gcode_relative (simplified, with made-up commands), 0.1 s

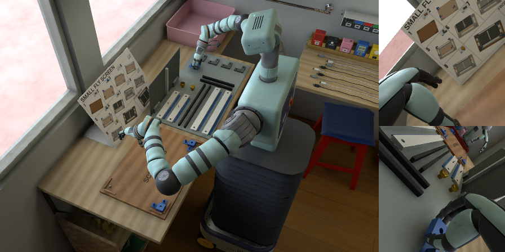R 500 -446 41, 10 -2 -99, 10 99 0, 27, tips 13 19 104, 17 58 105, 3 59 105. L 516 252 130, 10 -1 -99, -99 0 -10, 81, tips 13 10 103, 18 -89 104, 3 -90 105. Base. Camera -138 1074 1384, 27 -60 -75, -91 -41 0

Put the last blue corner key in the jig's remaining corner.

T1 G91 G1 X-5.2 Y12.7 Z12.5 A-0.1 B-0.1 C-3.6 S12.3
